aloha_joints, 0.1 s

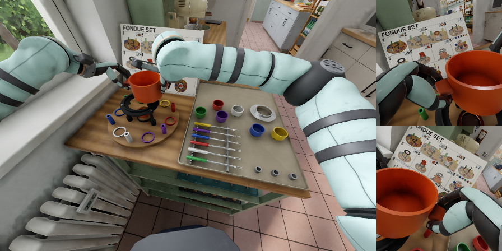R joints 107 39 -70 94 85 -98 134, 609 26 161, 17 31 -94, 95 -29 8, 21, tips 14 23 104, 18 60 105, 3 54 105. L joints 77 62 -41 87 109 -67 53, 645 161 159, -6 -54 -84, -97 22 -7, 18, tips 13 -23 104, 20 -59 105, 6 -48 105. Torso joints 165. Base. Head -6 36. Camera 202 -9 423, 64 -9 -76, -11 -99 3
[1.349, 1.089, -0.713, 1.523, 1.900, -1.168, 0.926, 0.23, 0.013, -0.023, 0.104, 0.020, -0.059, 0.105, 0.006, -0.048, 0.105, 1.872, 0.675, -1.229, 1.648, 1.485, -1.708, 2.335, 0.26, 0.014, 0.023, 0.104, 0.018, 0.060, 0.105, 0.003, 0.054, 0.105, 0.165, 0.000, 0.000, 0.000, -0.111, 0.634]

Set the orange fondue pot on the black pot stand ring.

[1.332, 1.132, -0.682, 1.525, 1.975, -1.202, 0.873, 0.04, 0.013, -0.031, 0.103, 0.020, -0.054, 0.104, 0.005, -0.045, 0.104, 1.918, 0.624, -1.244, 1.634, 1.523, -1.764, 2.416, 0.07, 0.014, 0.032, 0.102, 0.018, 0.053, 0.104, 0.003, 0.053, 0.104, 0.165, 0.000, 0.000, 0.001, -0.111, 0.634]
